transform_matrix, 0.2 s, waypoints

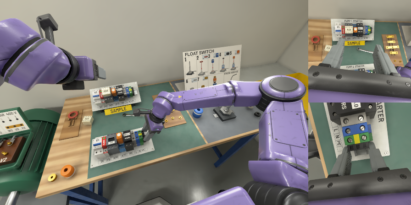R 428 -67 50, 0 40 -92, 100 -1 -1, 39. L 493 76 369, 75 -16 -64, -20 -98 0, 62. Base. Camera 128 -22 584, 67 -19 -72, -28 -96 0
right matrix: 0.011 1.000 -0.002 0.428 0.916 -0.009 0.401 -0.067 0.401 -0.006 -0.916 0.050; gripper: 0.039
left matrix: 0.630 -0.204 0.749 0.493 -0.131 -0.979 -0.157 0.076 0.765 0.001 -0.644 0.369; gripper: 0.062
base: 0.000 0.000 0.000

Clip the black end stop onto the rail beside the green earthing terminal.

right matrix: -0.003 1.000 -0.001 0.428 0.917 0.003 0.399 -0.065 0.399 0.000 -0.917 0.038; gripper: 0.029
left matrix: 0.630 -0.217 0.746 0.494 -0.141 -0.976 -0.165 0.076 0.764 -0.001 -0.645 0.369
